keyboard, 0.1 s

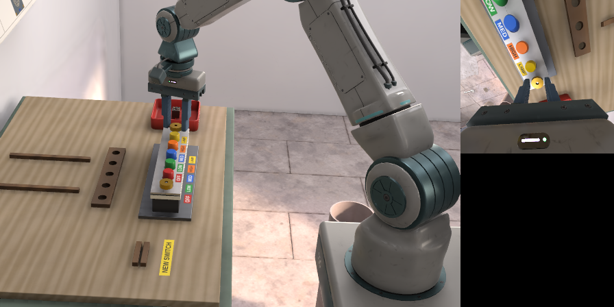R -78 699 1341, 0 100 0, -95 0 30, 30. Base. Camera 1661, 3 50 87, 100 -5 0

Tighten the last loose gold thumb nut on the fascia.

> r2 q13
